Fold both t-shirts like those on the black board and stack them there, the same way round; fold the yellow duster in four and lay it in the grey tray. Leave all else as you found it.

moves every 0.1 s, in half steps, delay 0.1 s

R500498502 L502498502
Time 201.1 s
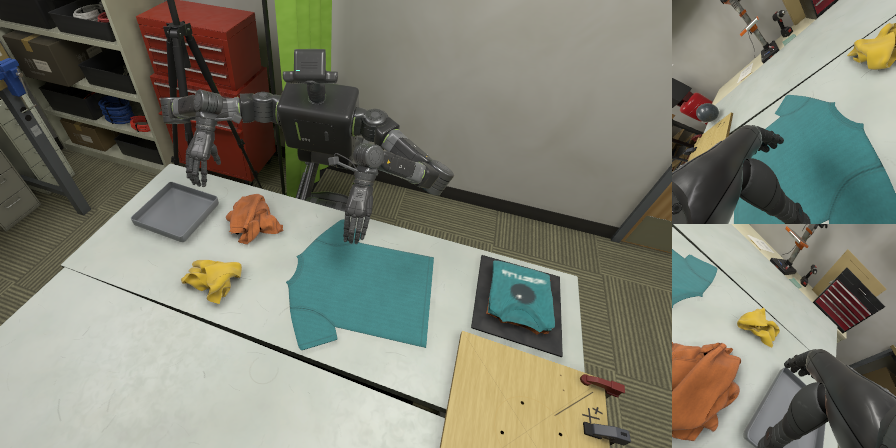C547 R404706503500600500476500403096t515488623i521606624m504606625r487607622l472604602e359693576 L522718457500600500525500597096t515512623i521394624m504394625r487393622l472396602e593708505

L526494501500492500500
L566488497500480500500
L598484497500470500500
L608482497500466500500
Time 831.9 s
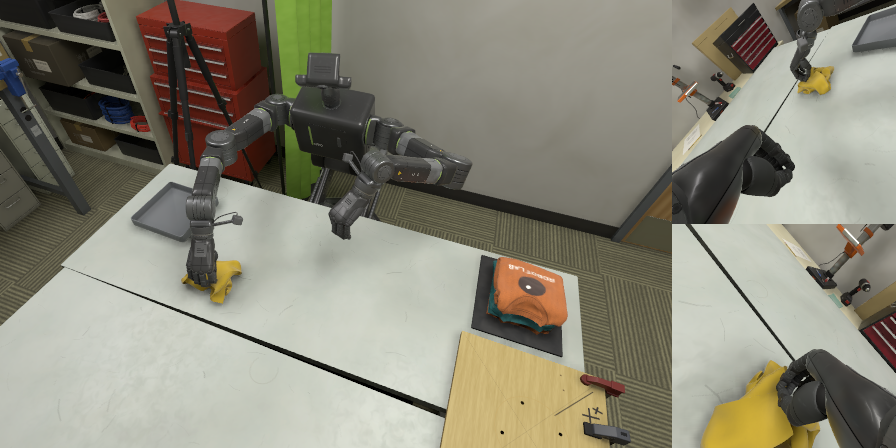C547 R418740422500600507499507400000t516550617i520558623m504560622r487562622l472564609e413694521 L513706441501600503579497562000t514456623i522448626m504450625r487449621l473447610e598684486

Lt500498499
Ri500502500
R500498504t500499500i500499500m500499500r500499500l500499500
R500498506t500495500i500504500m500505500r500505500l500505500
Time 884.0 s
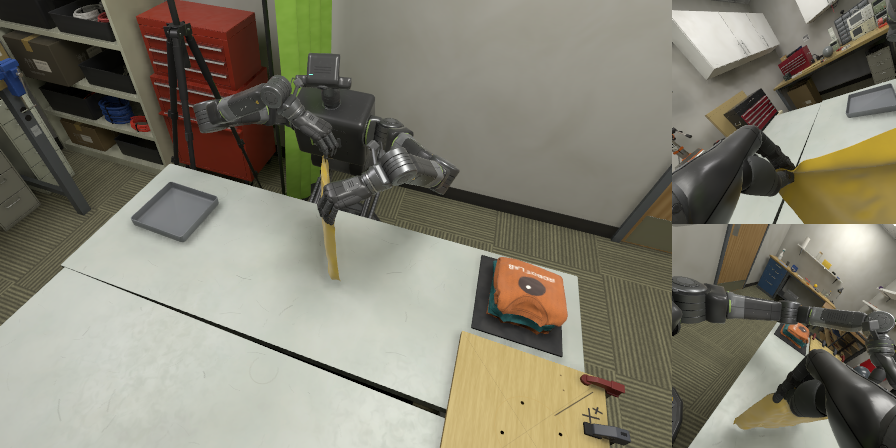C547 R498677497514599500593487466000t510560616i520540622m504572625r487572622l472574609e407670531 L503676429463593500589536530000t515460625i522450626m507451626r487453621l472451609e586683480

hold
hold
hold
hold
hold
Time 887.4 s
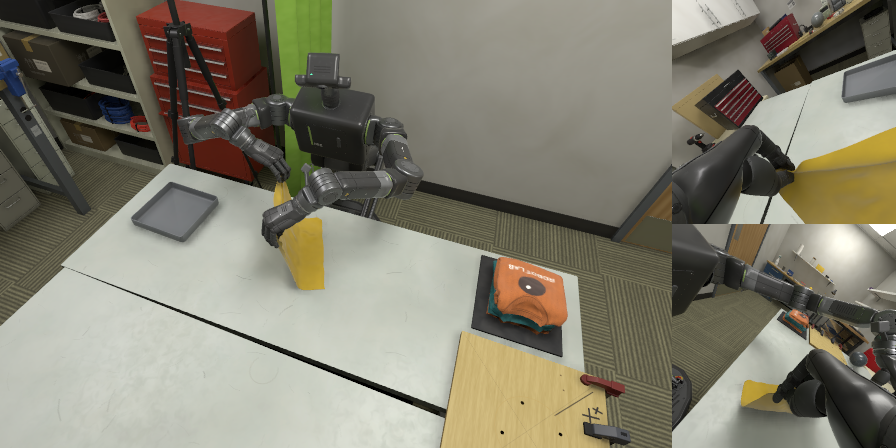C547 R462702497522598500592479466000t510560616i520540622m504572625r487572622l472574609e382696551 L466701429481598500594519530000t515460625i522450626m507451626r487453621l472451609e560684475

R472522501 L474520503500500496500
R472522501500500498500 L474520501500500496500
R474520501500500498500e489512521 L472520501498500496500
R474520501500500496500 L474520501498500496500
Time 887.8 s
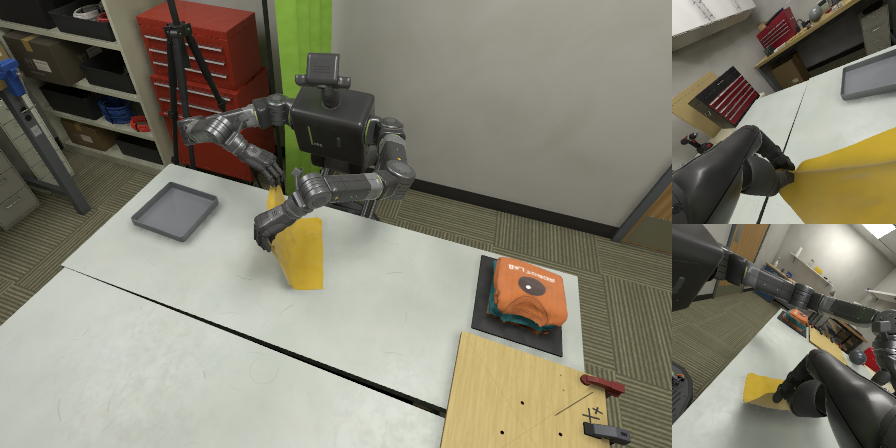C547 R456706497524597500592478466000t510560616i520540622m504572625r487572622l472574609e379700555 L460705429484599500594516530000t515460625i522450626m507451626r487453621l472451609e554685475

R474520501 L474520503
R474522501500500498500 L474520503500500496500
R474522501500500498500 L474520503e466500502
R476520501500500496500 L476520501
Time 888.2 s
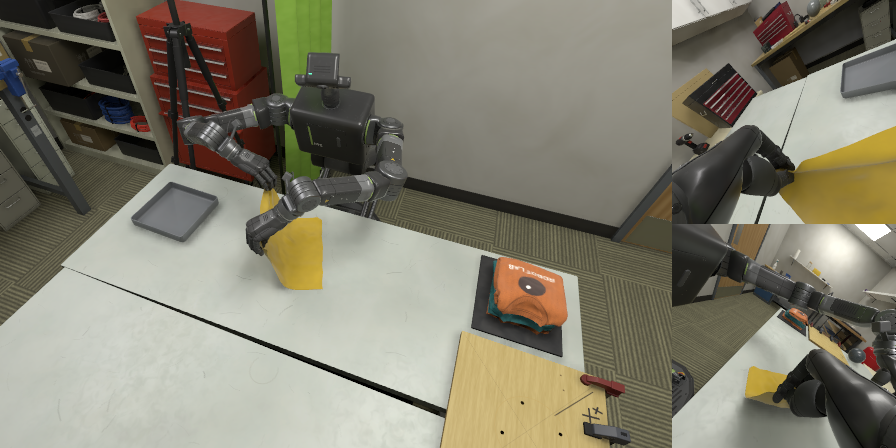C547 R451711497526597500591476466000t510560616i520540622m504572625r487572622l472574609e377702560 L455710429486599500595513530000t515460625i522450626m507451626r487453621l472451609e548686475

R476520503500500496500 L478520501500500498500
R478520501500500496500 L478520501500500498500
R476520501 L476520503
R476520501500500496500 L476520501498500498500
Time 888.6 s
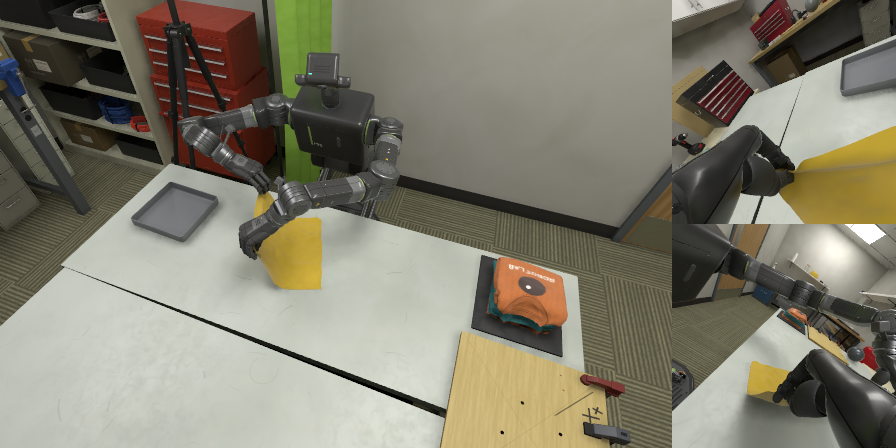C547 R446715497529596500590473466000t510560616i520540622m504572625r487572622l472574609e376706564 L450714429488599500595512530000t515460625i522450626m507451626r487453621l472451609e543687475

R476520501 L476520501498500496500
R478520501500500496500 L480516501
R488512501 L488510503
R496504502
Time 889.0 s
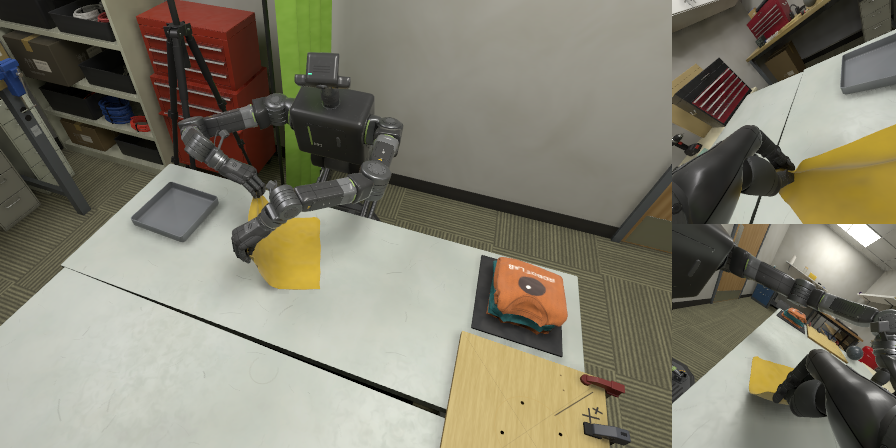C547 R441720497531595501589471466000t510560616i520540622m504572625r487572622l472574609e375708567 L445718429490599499595510530000t515460625i522450626m507451626r487453621l472451609e537688477

L502498502
hold
hold
hold
hold
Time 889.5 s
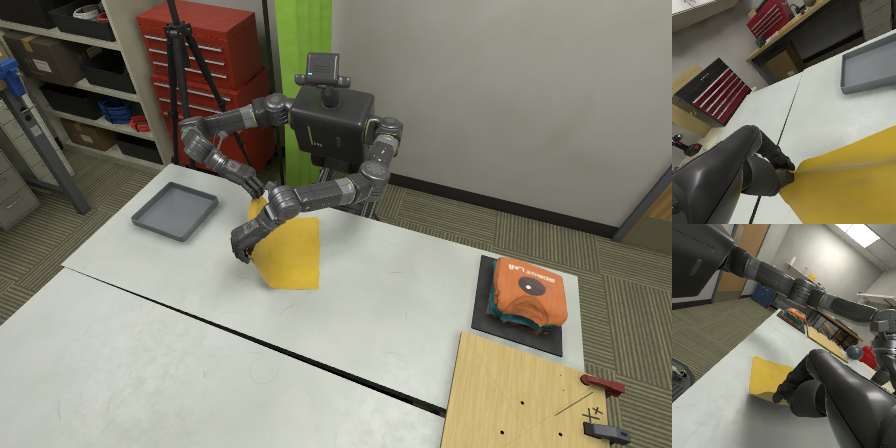C547 R440720497531595501589471466000t510560616i520540622m504572625r487572622l472574609e374709568 L444719429490599499595510530000t515460625i522450626m507451626r487453621l472451609e536689477

R504498498 L506498500
hold
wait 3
R514496503498500504500 L514498503500500504500
R526496503498500508500 L526498503502500508500
